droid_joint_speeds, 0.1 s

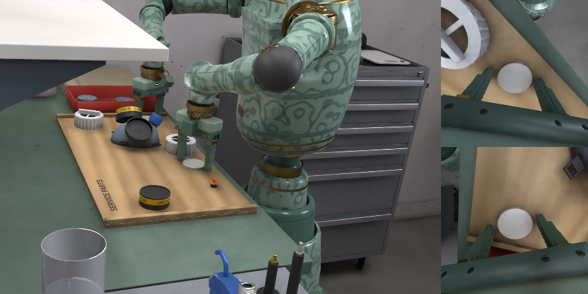R joints 91 27 -108 111 -130 87 -69, 408 -90 21, 1 0 -100, 77 64 1, 74. L joints 90 61 -112 134 -140 86 -86, 330 241 21, 1 0 -100, -65 76 0, 74. Torso joints 306. Base. Camera 631 1540 570, -25 -90 -35, -97 23 11

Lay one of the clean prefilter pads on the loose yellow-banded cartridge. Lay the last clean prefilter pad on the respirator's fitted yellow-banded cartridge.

[-0.01, 0.02, 0.01, 0.00, 0.00, -0.03, 0.00, 0.50, 0.01, 0.00, 0.00, -0.01, 0.02, 0.00, -0.01, 0.50, 0.000, 0.000, 0.000, 0.00]
